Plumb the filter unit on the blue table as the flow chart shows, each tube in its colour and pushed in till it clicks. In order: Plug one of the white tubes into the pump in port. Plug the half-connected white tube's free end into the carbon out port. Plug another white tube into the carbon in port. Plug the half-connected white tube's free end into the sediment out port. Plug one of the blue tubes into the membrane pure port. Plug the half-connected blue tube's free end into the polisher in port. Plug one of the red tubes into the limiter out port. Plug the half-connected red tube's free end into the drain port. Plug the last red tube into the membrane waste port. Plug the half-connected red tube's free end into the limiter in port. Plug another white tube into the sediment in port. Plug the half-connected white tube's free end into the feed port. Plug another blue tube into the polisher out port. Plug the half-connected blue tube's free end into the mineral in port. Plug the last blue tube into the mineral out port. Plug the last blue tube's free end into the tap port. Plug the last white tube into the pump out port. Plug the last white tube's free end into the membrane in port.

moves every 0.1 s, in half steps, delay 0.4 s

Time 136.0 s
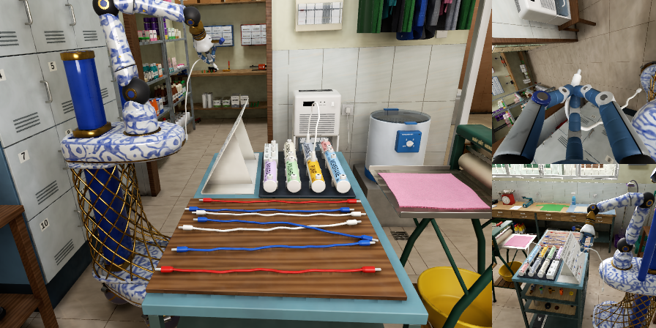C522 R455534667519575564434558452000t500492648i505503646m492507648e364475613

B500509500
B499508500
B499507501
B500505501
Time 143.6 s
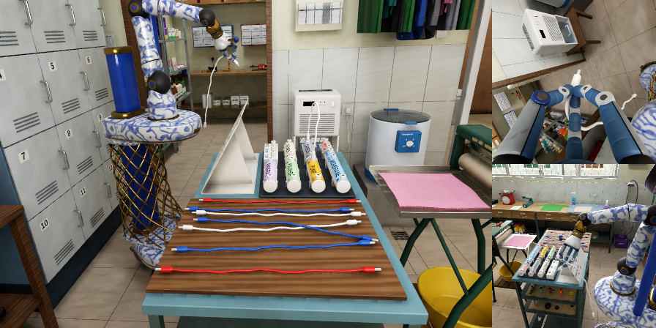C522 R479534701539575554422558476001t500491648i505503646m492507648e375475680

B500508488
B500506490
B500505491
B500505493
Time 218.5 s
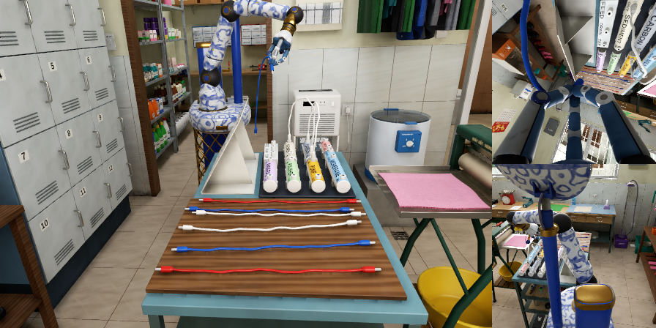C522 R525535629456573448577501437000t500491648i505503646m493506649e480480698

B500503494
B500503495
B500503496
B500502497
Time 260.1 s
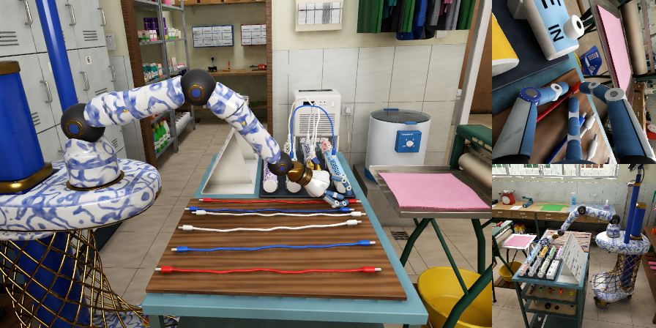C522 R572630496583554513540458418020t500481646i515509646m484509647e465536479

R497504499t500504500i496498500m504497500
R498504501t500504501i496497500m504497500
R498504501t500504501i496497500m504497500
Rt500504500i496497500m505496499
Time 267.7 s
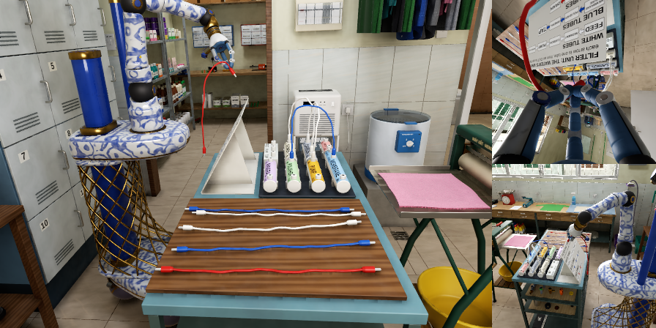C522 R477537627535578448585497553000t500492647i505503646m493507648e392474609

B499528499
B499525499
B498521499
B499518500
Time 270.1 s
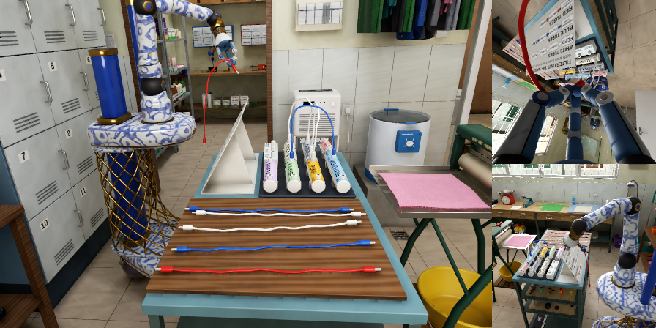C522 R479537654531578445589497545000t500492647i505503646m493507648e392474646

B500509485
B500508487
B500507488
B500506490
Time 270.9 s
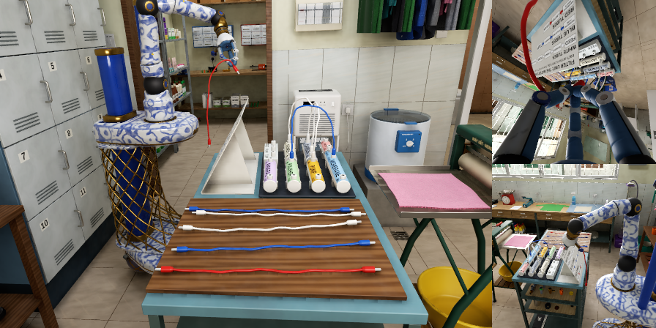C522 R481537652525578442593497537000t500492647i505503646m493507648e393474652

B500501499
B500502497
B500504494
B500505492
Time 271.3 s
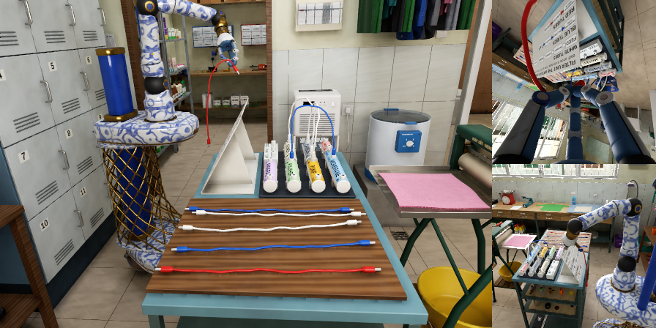C522 R481537651524578442594497535000t500492647i505503646m493507648e393474653

B500506490
B500507488
B500508486
B500509485
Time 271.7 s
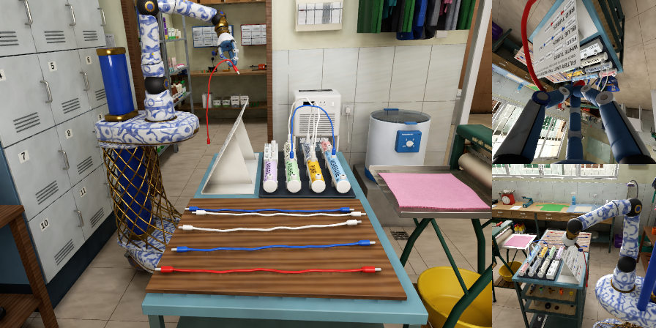C522 R481537651524578442594497534000t500492647i505503646m493507648e393474654

B500510483
B500510482
B500510483
B500510483
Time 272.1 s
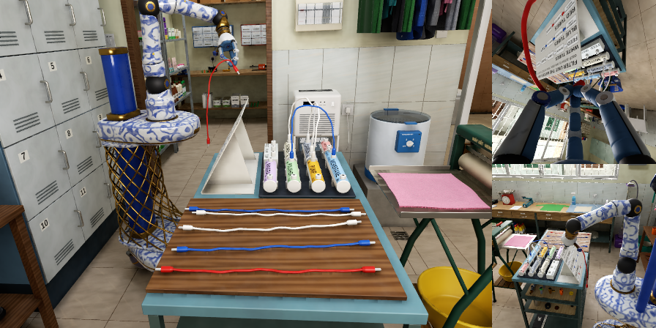C522 R481537650521578441595497531000t500492647i505503646m493507648e394474656

B501510482
B501510482
B500510484
B500509485
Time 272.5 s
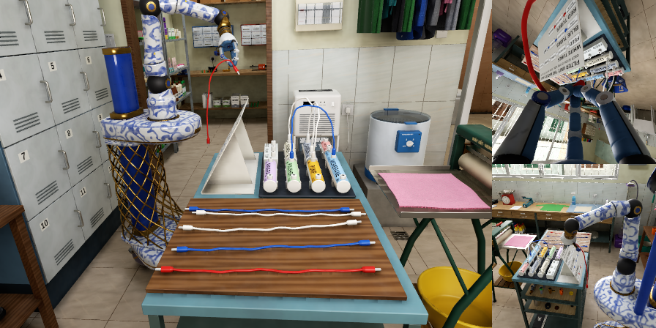C522 R481537649519578440597497526000t500492647i505503646m493507648e394474659

B500508487
B500507488
B500506490
B500505492
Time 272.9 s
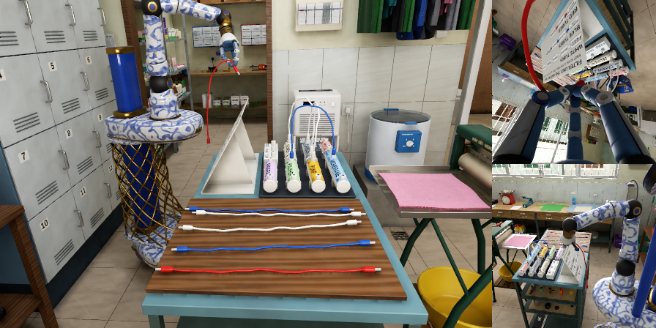C522 R482537648515578439598497521000t500492647i505503646m493507648e395474662

B500504494
hold
B500501498
B500501498
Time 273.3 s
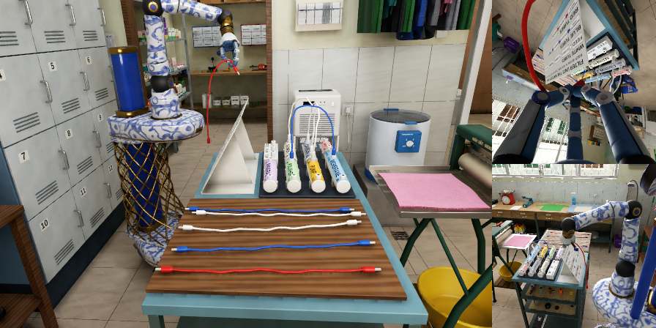C522 R482537647513578439598497518000t500492647i505503646m493507648e396474664

B500502496
B500503494
B500505492
B500506490
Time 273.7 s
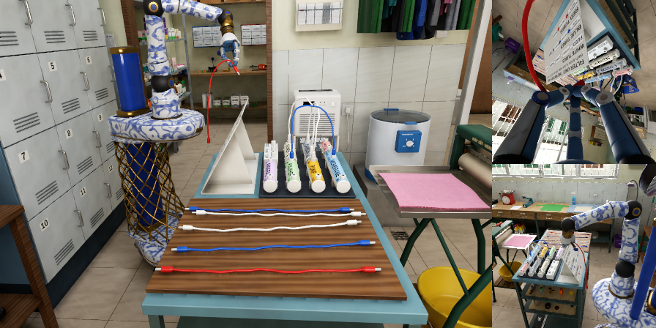C522 R482537646513578439599497517000t500492647i505503646m493507648e396474665

B500507488
B500508486
B500509485
B500510483
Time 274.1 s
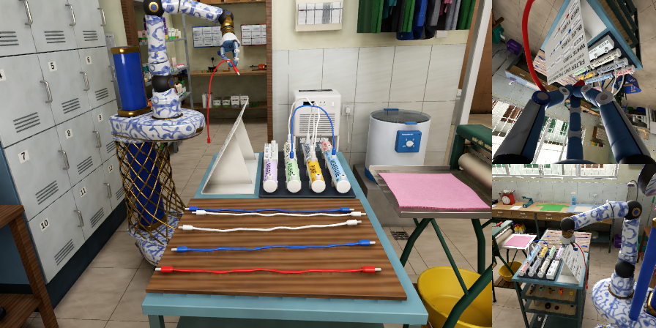C522 R482537646512578438599497515000t500492647i505503646m493507648e397474665

B500511483
B500511483
B500510482
B500510482
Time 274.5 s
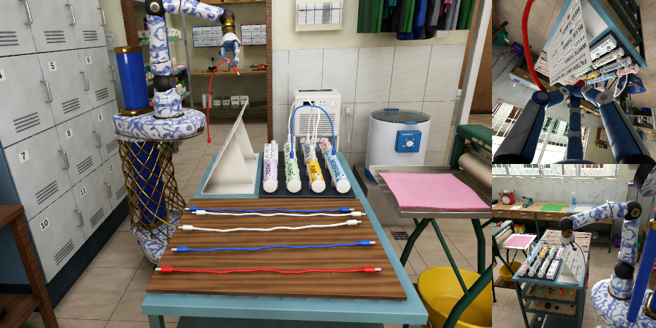C522 R482537645509578438599497511000t500492647i505503646m493507648e397474668

B501510483
B501510484
B500509485
B500507487
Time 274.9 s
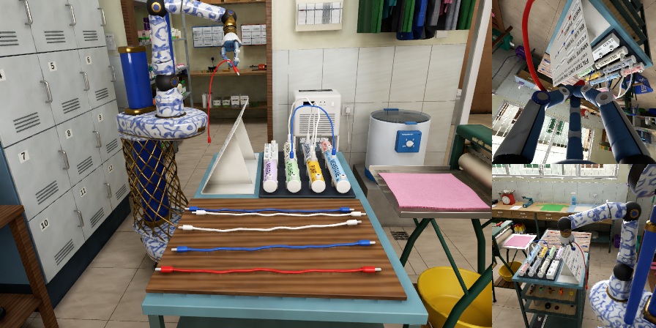C522 R482537643506578437600497506000t500492647i505503646m493507648e399474671

B500506489
B500506491
B500505493
B500503495
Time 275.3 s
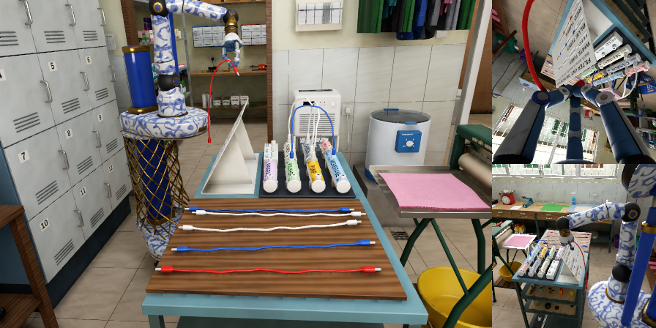C522 R482537642503578437600497501000t500492647i505503646m493507648e400474673

hold
B500501499
B500501498
B500502495
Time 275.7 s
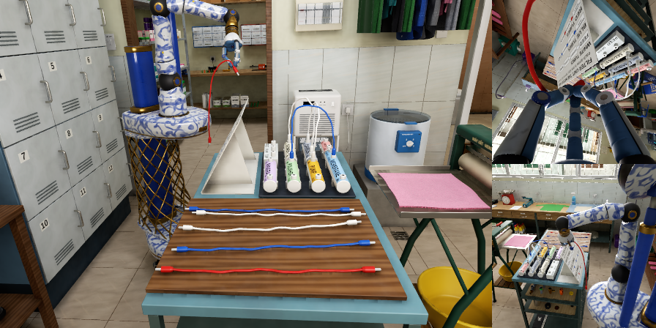C522 R482537642501578437600497499000t500492647i505503646m493507648e401474675

B500504493
B500505491
B500506490
B500507488
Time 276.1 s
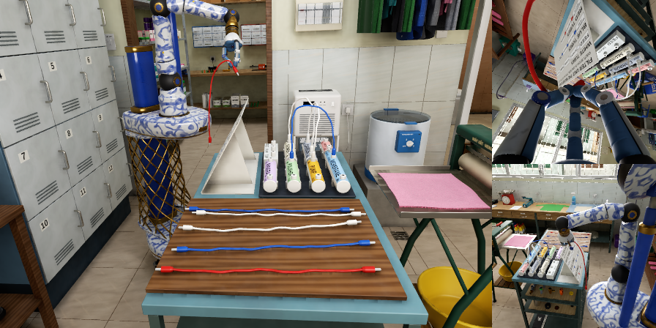C522 R482537641501578437600497498000t500492647i505503646m493507648e401474675

B500508486
B500509485
B500510484
B500510483
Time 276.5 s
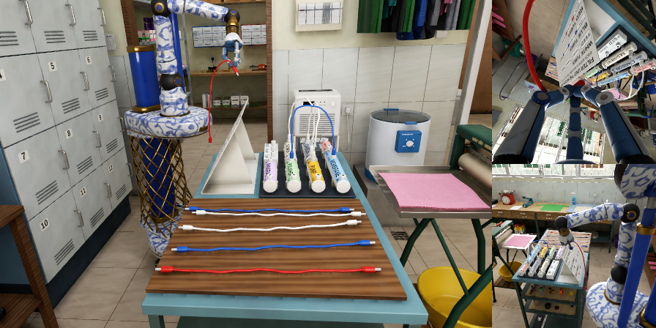C522 R482537641499578437600497495000t500492647i505503646m493507648e402474676

B500511482
B500511482
B500511482
B501510482
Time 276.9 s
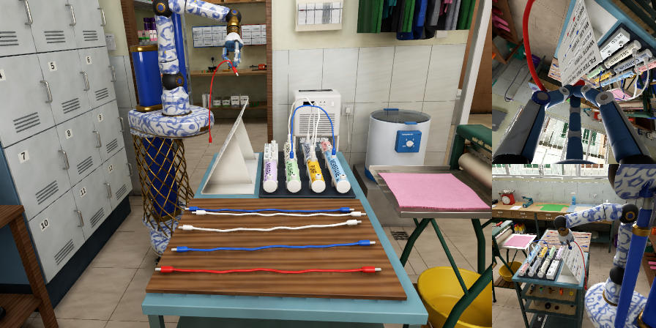C522 R482537639497578437600497491000t500492647i505503646m493507648e404474679

B501510483
B500510484
B500509485
B500508486
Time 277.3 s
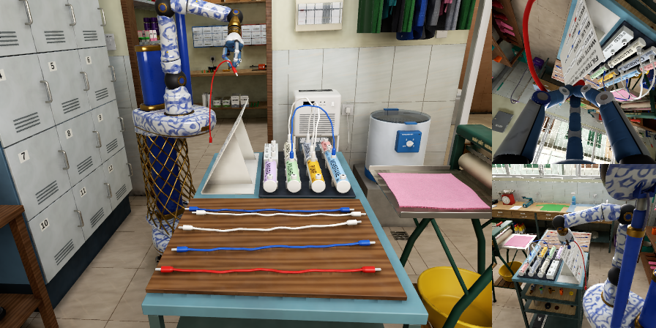C522 R482537638494578438599497486000t500492647i505503646m493507648e406474682

B500507488
B500506489
B500505491
B500504493
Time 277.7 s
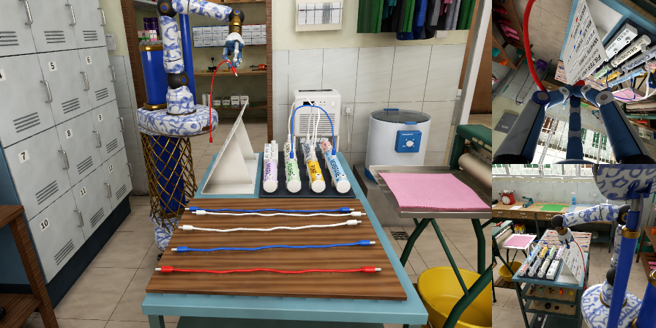C522 R481537637490578438598497481000t500492647i505503646m493507648e408474684

B500503496
hold
B500501499
B500501497
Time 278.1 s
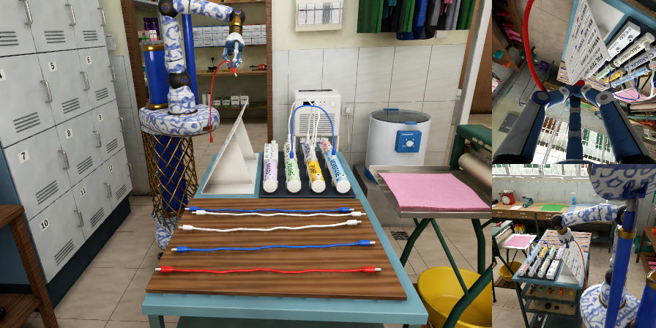C522 R481537636489578438598497478000t500492647i505503646m493507648e409474685

B500503495
B500504493
B500506491
B500507488
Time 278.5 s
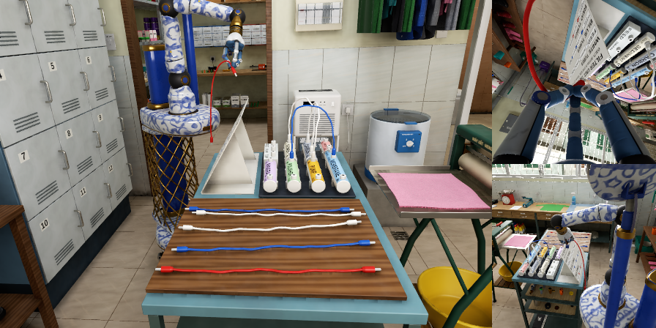C522 R481537636488578438597497477000t500492647i505503646m493507648e409474686

B500508486
B500508485
B500509484
B500510483
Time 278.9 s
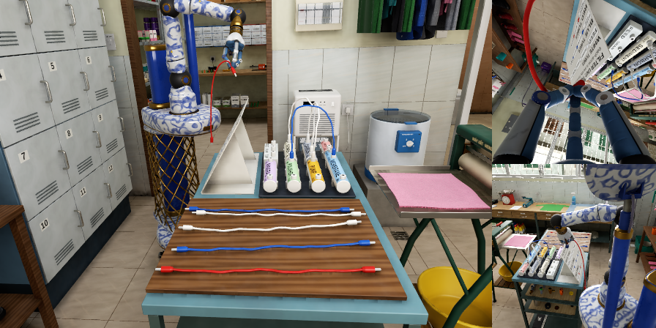C522 R481537635487578439597497475000t500492647i505503646m493507648e410474687

B500511483
B500511482
B501510482
B501510483
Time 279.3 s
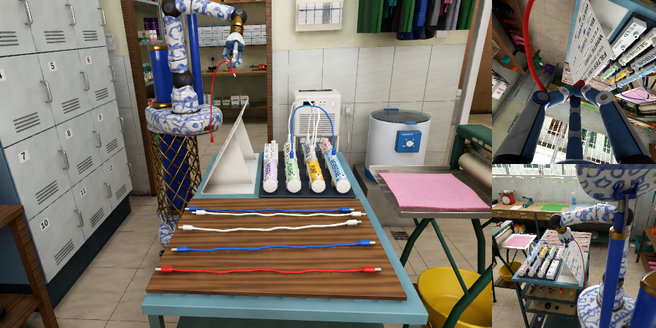C522 R480537634484578439596497471000t500492647i505503646m493507648e412474688

B500509485
B500509485
B500508487
B500507489
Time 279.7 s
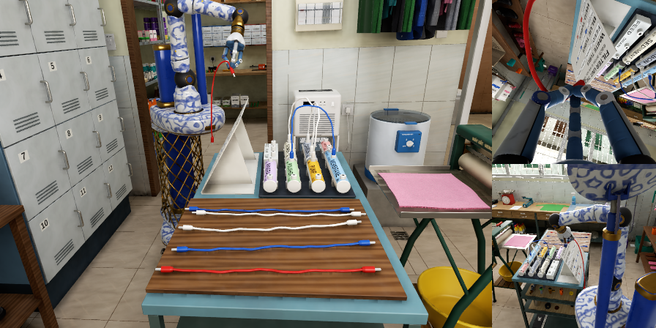C522 R480537633481578440594497466000t500492647i505503646m493507648e414474691

B500505491
B500504493
B500502496
hold
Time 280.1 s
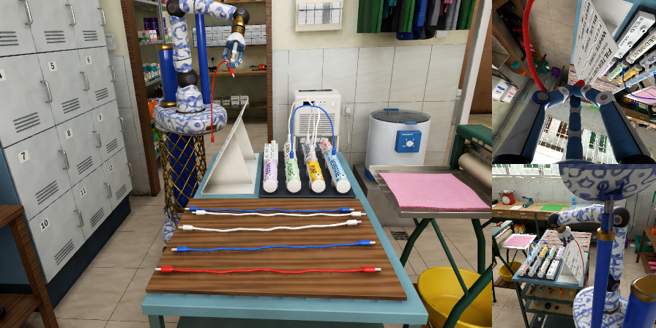C522 R480537632478578441593497462000t500492647i505503646m493507648e416474692

B500501498
B500502496
B500504494
B500505492
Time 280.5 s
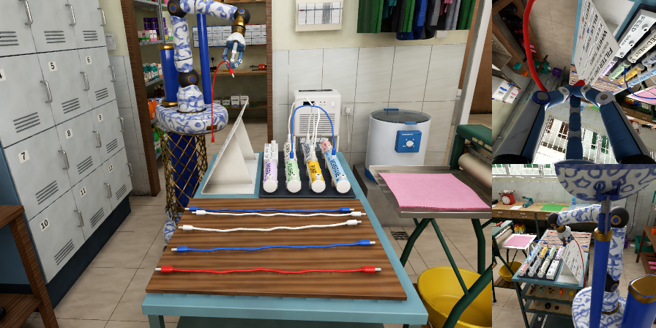C522 R480537631477578441592497461000t500492647i505503646m493507648e417474693

B500506490
B500507488
B500509485
B500510484
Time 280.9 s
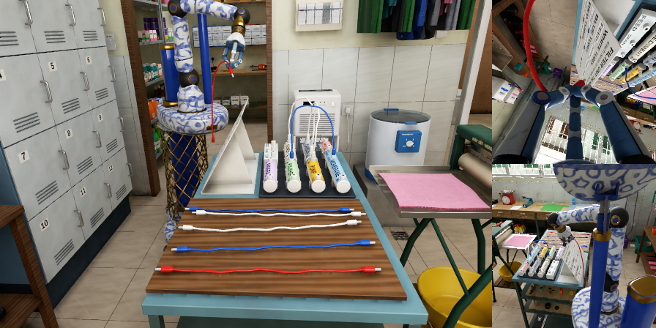C522 R479537631477578442591497460000t500492647i505503646m493507648e418474693

B500510483
B500510483
B500510482
B500510483
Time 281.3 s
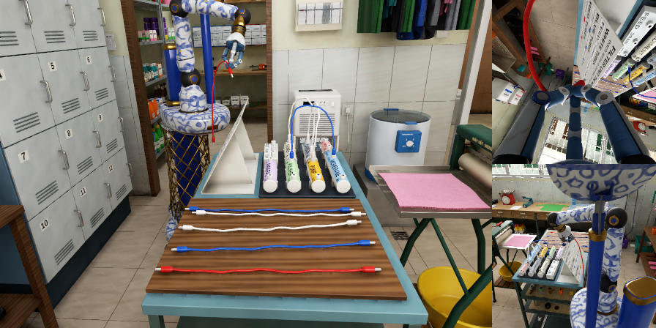C522 R479537630474578443590497456000t500492647i505503646m493507648e420474695

B500510483
B501510484
B501509485
B500508486
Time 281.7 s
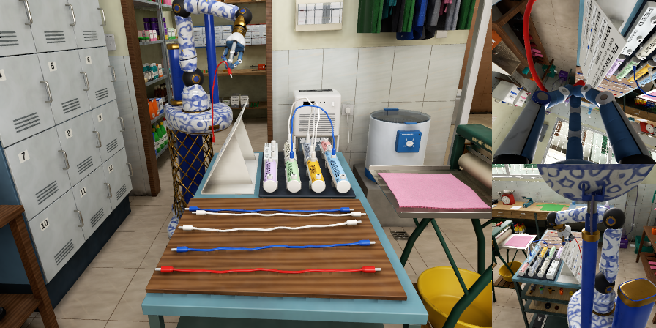C522 R478537629472578444587497451000t500492647i505503646m493507648e422474697

B500507488
B500506491
B500504493
B500503495
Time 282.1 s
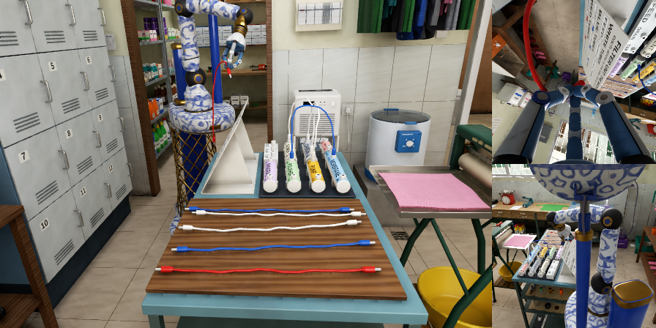C522 R478537628469578445585497448000t500492647i505503646m493507648e425474698

hold
B500501499
B500501498
B500502496
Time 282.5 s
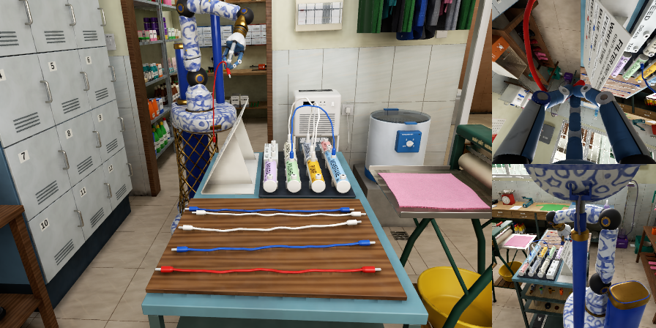C522 R477537627468578446584497445000t500492647i505503646m493507648e427474699

B500503493
B500505491
B500506490
B500507489
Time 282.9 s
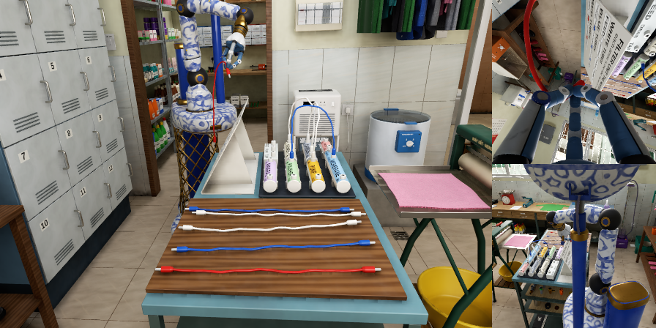C522 R477537627467578446583497445000t500492647i505503646m493507648e427474699

B500508487
B500509485
B500509484
B500510483
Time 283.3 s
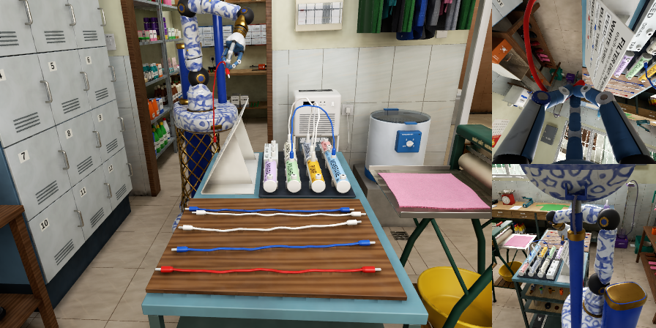C522 R477537627466578447582497443000t500492647i505503646m493507648e428474700

B500510482
B500511482
B500511483
B500511482
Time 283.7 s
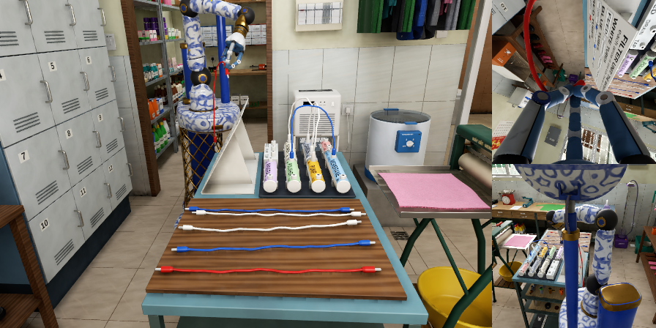C522 R476537626464578449579497439000t500492648i505503646m493507648e431474701

B500510482
B501510483
B501510484
B500509484
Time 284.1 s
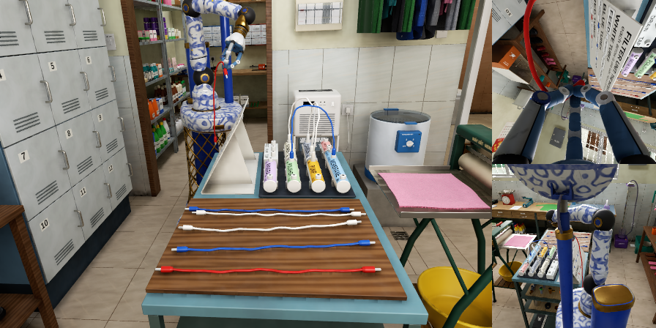C522 R475537625461578451576497435000t500492648i505503646m493507648e434474702

B500508485
B500508487
B500507489
B500506491
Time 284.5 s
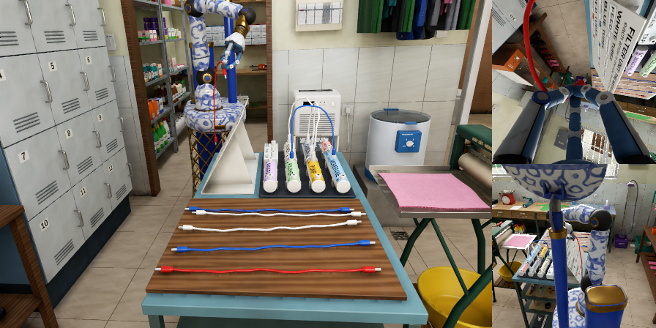C522 R474537624459578453573497431000t500492648i505503646m493507648e437474703

B500504493
B500503494
B500502496
hold
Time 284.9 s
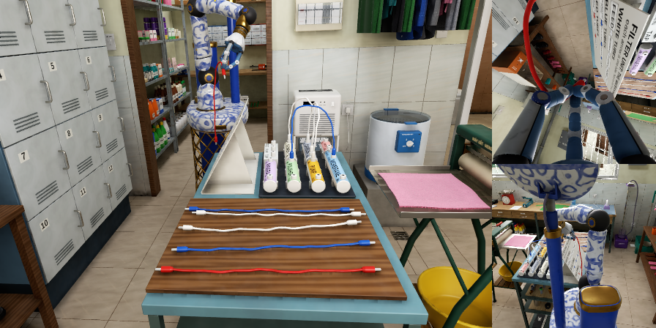C522 R474537623457578454570497429000t500492648i505503646m493507648e439474704

B500501499
B500502497
B500503494
B500504492
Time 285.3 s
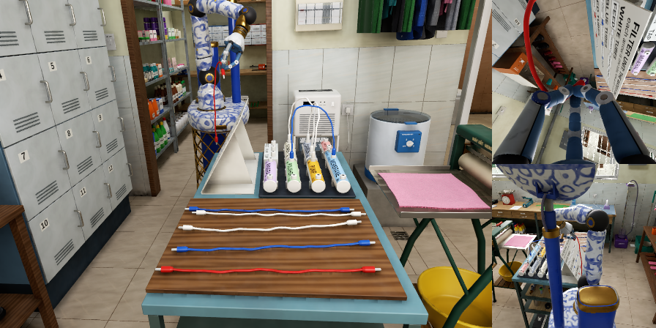C522 R473537623456578455569497428000t500492648i505503646m493507648e440474704

B500506490
B500507489
B500508487
B500509485
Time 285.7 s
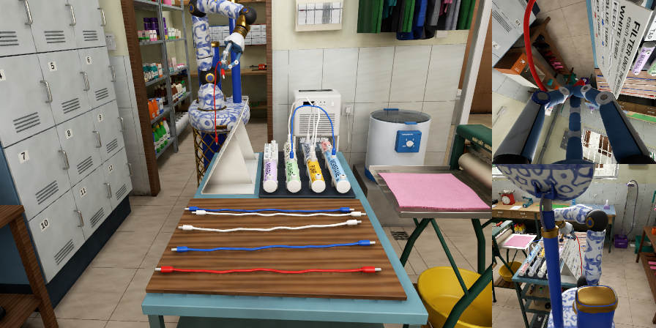C522 R473537623456578455568497427000t500492648i505503646m493507648e441474704

B500510483
B500510483
B500510482
B500511482
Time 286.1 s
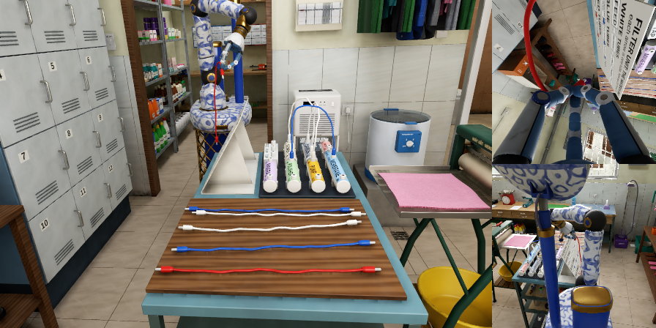C522 R472537622454578457566497425000t500492648i505503646m493507648e443474704

B500511483
B501510483
B501509484
B500509485
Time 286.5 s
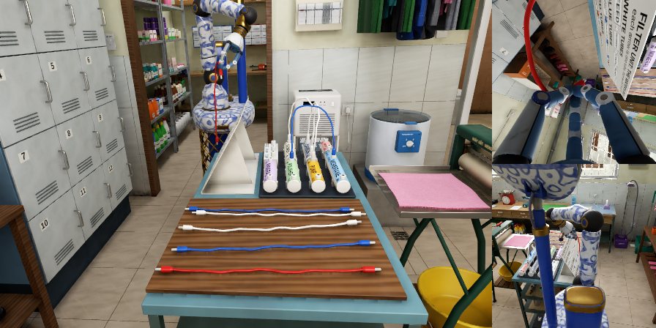C522 R471537621452578459562497421000t500492648i505503646m493507648e446474705

B500508487
B500507489
B500505490
B500504492
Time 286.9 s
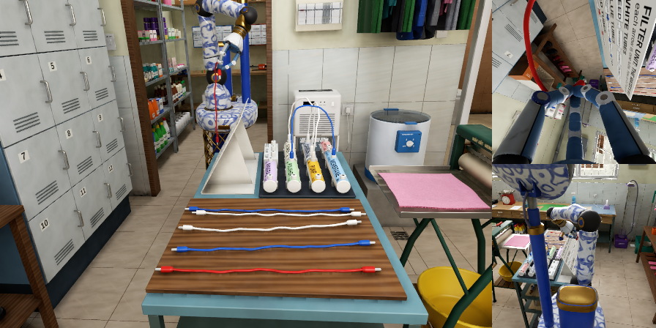C522 R470537620450578462558497418000t500492648i505503646m493507648e449474705

B500503495
hold
B500502496
B500506490
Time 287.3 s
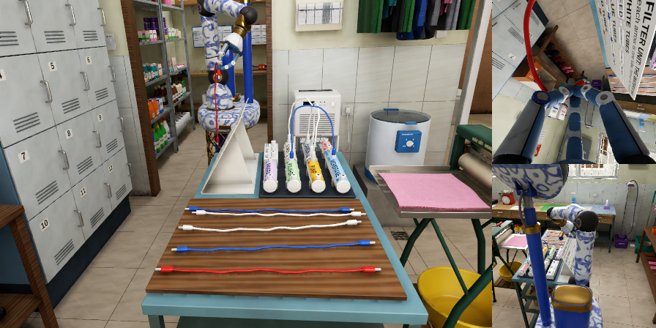C522 R469537620449578463555497417000t500492648i505503646m493507648e451474706

B500509486
B500508487
B500505493
B501508498
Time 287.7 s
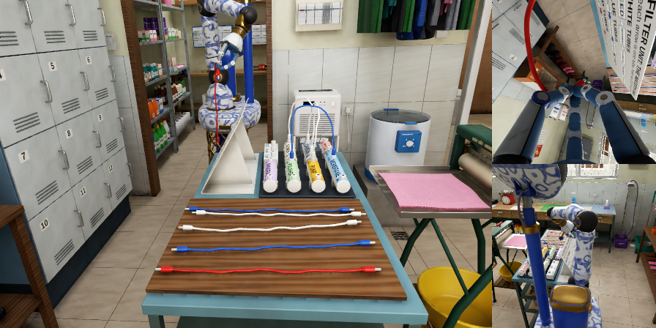C522 R469537620449578464554497416000t500492648i505503646m493507648e452474706

B503517501
B505528501
B507537500
B509544500
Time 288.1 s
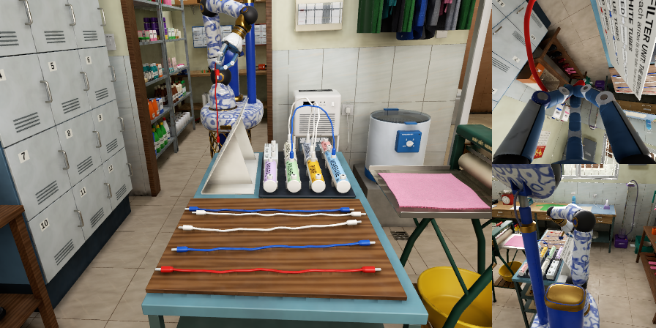C522 R469537619448578466552497414000t500492648i505503646m493507648e454474706

B509550501
B510553501
B510553500
B510552500
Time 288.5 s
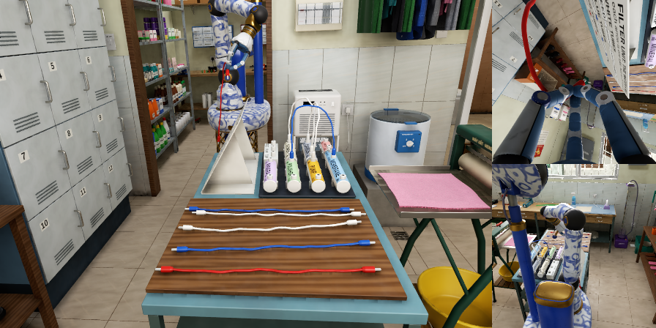C522 R479537617448578465552497415000t500492648i505503646m493507648e464474703

B508546500
B507540500
B505531500
B504519500
